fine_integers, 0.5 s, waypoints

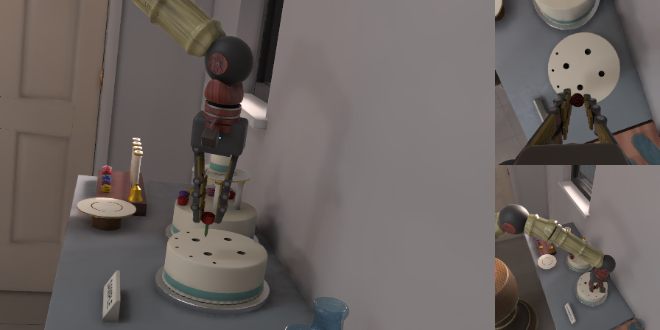R 460 -539 179, 8 11 -99, 76 -66 -1, 24. Base. Camera -106 -1398 509, 58 78 -22, 81 -56 15
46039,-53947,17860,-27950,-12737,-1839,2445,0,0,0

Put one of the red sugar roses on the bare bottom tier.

45987,-57339,16289,-27967,-12896,-1810,1935,-3,-14,-1
